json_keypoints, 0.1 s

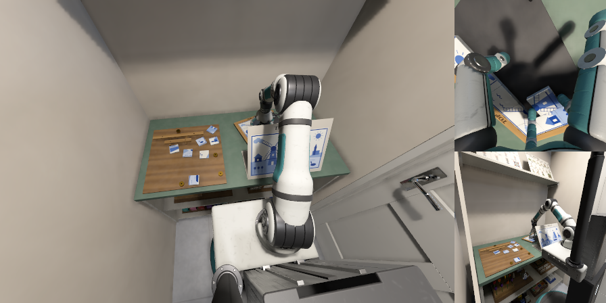R 675 -153 32, 4 -12 -99, -30 95 -12, 116, tips 0 -65 147, 113 -37 129, 35 57 146, -35 56 146, -113 -37 129. Base. Head -8 56. Camera 14 176 778, 55 -8 -83, -13 -99 0
{"arm": {"points": [670.9, -138.9, 151.2, 695.5, -217.6, 40.6, 654.8, -88.5, 23.7], "thumb": [0.0, -65.2, 146.5], "index": [112.7, -36.8, 129.2], "middle": [34.5, 57.1, 145.9], "ring": [-35.5, 56.4, 146.3], "little": [-112.6, -36.8, 129.2]}, "base": [0.0, 0.0, 0.000], "head": [-0.135, 0.977]}

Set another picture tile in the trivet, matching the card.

{"arm": {"points": [662.5, -146.8, 153.8, 695.1, -222.6, 43.3, 655.8, -93.6, 26.8], "thumb": [0.0, -64.8, 146.5], "index": [112.9, -37.1, 129.0], "middle": [37.5, 54.1, 145.9], "ring": [-38.5, 53.4, 146.3], "little": [-112.2, -36.3, 129.4]}, "base": [0.0, -0.1, -0.001], "head": [-0.136, 0.977]}
